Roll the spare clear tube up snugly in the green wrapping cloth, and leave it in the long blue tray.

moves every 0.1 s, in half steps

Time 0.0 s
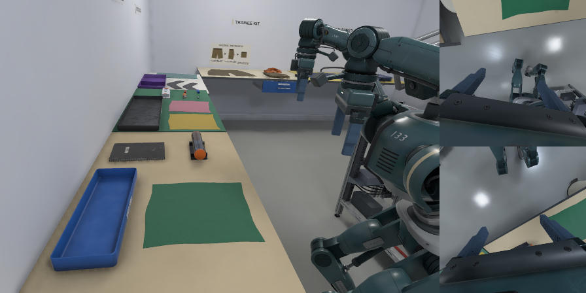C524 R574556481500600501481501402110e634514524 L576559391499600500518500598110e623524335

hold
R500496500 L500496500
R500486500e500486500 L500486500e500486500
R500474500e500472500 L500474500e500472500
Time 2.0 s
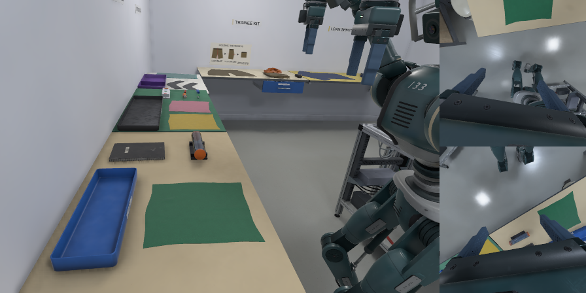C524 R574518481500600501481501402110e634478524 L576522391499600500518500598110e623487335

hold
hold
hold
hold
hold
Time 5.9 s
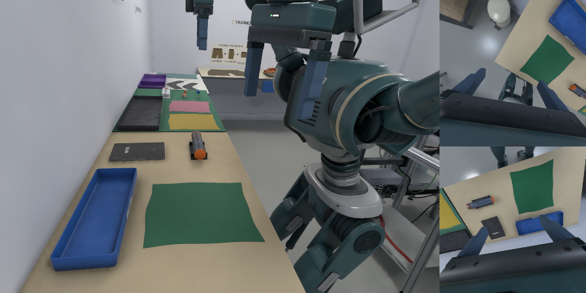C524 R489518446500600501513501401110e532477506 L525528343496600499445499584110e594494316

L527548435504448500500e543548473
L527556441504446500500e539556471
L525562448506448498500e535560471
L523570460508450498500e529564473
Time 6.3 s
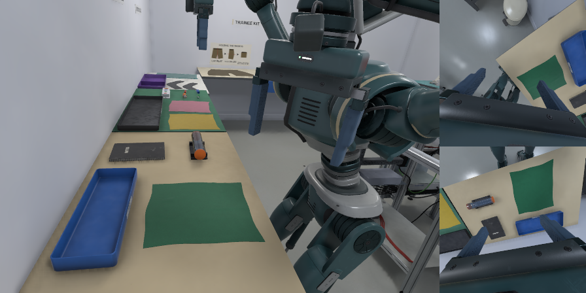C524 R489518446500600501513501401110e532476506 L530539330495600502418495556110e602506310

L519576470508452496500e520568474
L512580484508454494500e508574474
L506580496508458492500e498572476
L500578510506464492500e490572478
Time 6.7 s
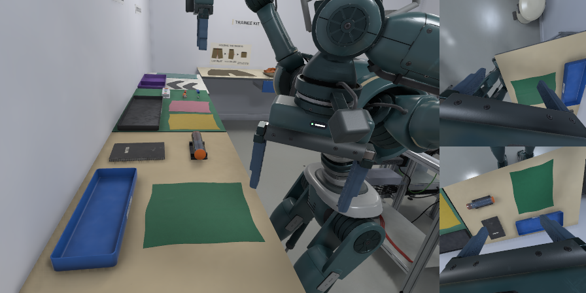C524 R489518446500600501513501401110e532476506 L533556326497600507403496525110e605521304

L494576520504468494500e480568482
L489570530504472494500e474566484
L485564538502476494500e464554487
L483556542500480494500e458548487
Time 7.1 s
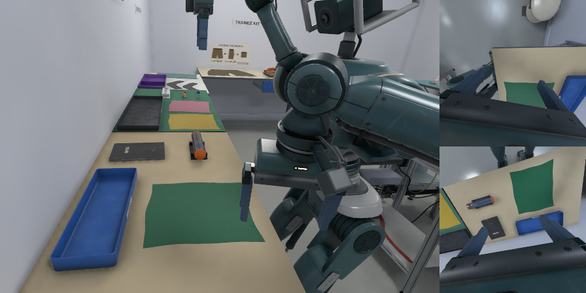C524 R489518446499600501513501401110e532477506 L531571331500600510400499504110e599534301

L483550544498482496500
L483542544496486498500e454538495
Re502498500 L485534544494488498500e454528497
L487528540492490500500e456518499
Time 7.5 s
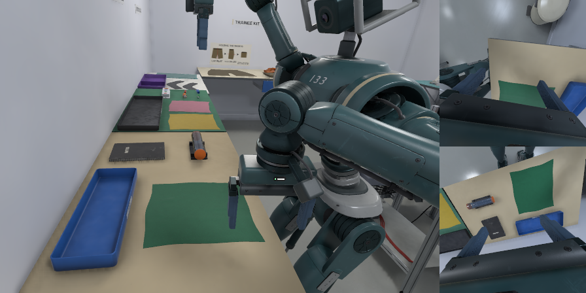C524 R489518446499600501513501401110e533476506 L528581340502600507400502493110e590542300

L487522538492492502500e458512499
L489520534494494500500e460508501
L492514526494496500500e470506499
L494510520496496502500e478504502
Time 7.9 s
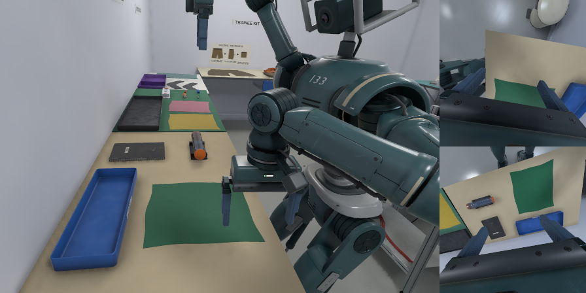C524 R489518446500600501513501401110e533476506 L525585347501600502401501488110e582544300

L496508514496498502500e486502500
L498504508e488500502
L498502504
L500500502500498500500
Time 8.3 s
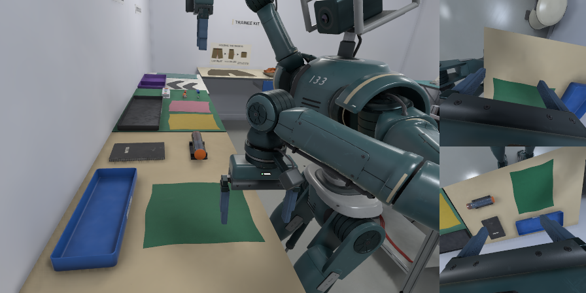C524 R489518446500600501513501401110e533476506 L524586349500600500401500487110e579545300

hold
L500500500500500500500
hold
R500508506500504500460
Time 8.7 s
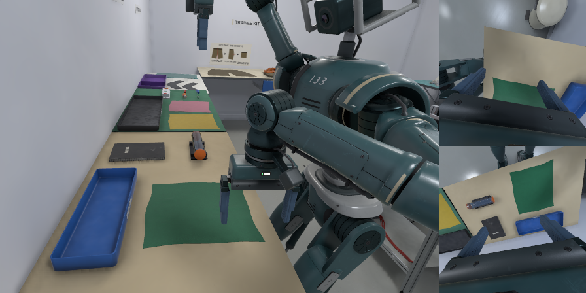C524 R489518446499600501513501401110e533476506 L524586350500600500401500486110e579545300

R500520514500512500500
R497540530500522500500e489518540
R495562548500534500500e481532562
R491580562500544500500e483538572
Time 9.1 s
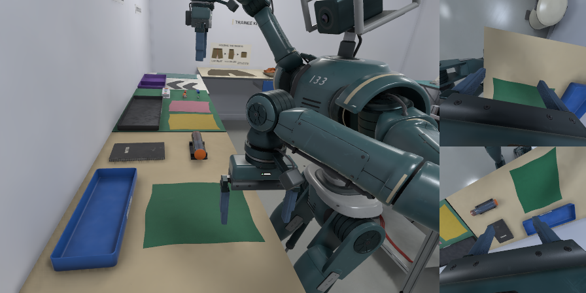C524 R488528454499600501493501400076e531480514 L524586350500600500401500486110e579545300

R493584566500548500500e489542572
R495586564500548500500e493544568
R495586564500548500500e493548566
R493584566500548498500e493554566
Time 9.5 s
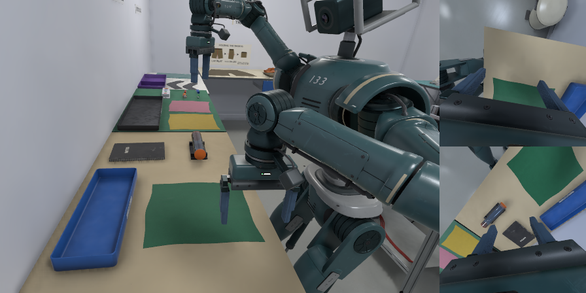C524 R487546467499600501459500409070e529489529 L524586349500600500401500486110e579545300

R493586566500550498500e493562566
R495586566500550500500e499562560
R495586564500548500500e503566558
R495586564500548500500e505572556
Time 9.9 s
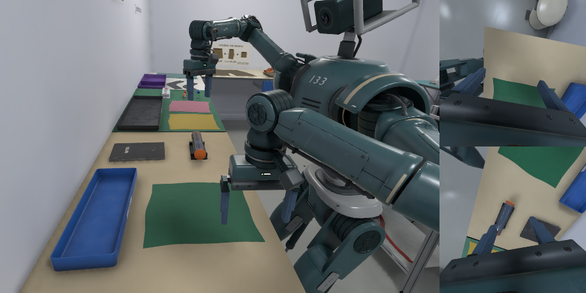C524 R486565481500600500430500429070e529503542 L524586349500600500401500486110e579545300

R493586566500548500500e509574554
R493584566502548500500e511578550
R495584566502548500500
R495584564500548500500e523568540
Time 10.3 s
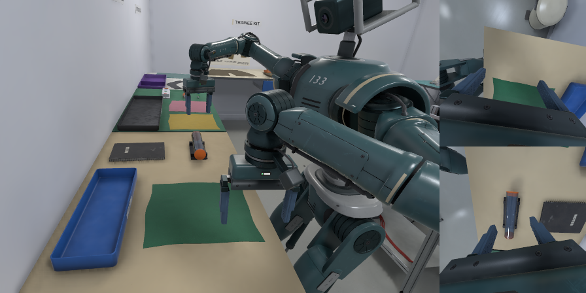C524 R485583495500600500410500457070e531518552 L524586350500600500401500486110e579545300

R495584564500546500500
R495572554500540500500
R497550538502528500500e516534516
R498528522502516500500e510524510
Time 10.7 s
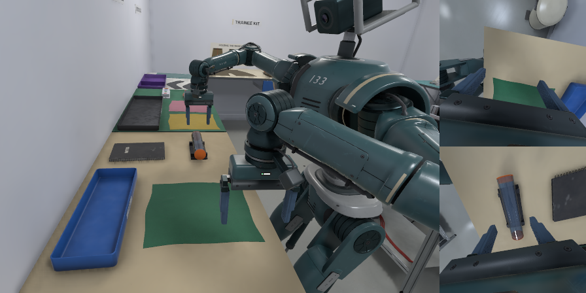C524 R484596505500600500402500482070e536528558 L524586350500600500401500486110e579545300

hold
hold
R500498500500500500500
R500500500
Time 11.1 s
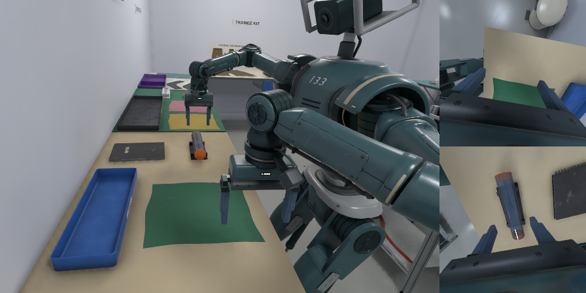C524 R484597505500600500401500483070e536530558 L524586349500600500401500486110e579545300

R500510500500500500496
R500526498
R500548496
R502568494
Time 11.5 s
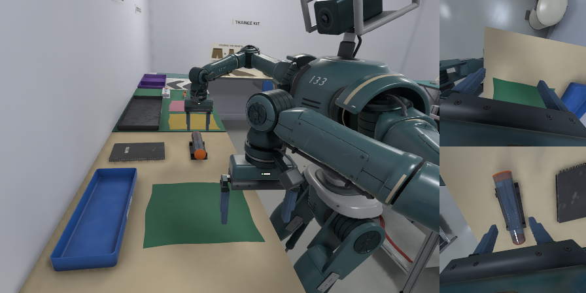C524 R484604505500600500401500483066e535531558 L524586350500600500401500486110e579545300

R500574496
R500570498e486526496
R500558500500500502500
R500548500
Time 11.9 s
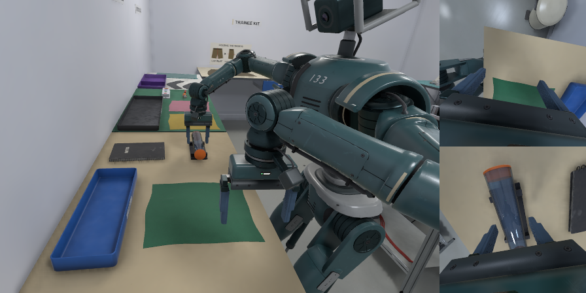C524 R484618504500600500401500483066e532536557 L524586350500600500401500486110e579544300

R500532500
R500514500
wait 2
R500500500500500500496
hold
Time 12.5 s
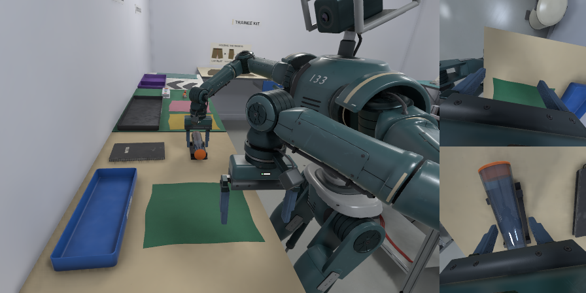C524 R484620504500600500401500483066e531537556 L524586350500600500401500486110e579544300

hold
hold
R500500500500500500496
R500500500500500500496
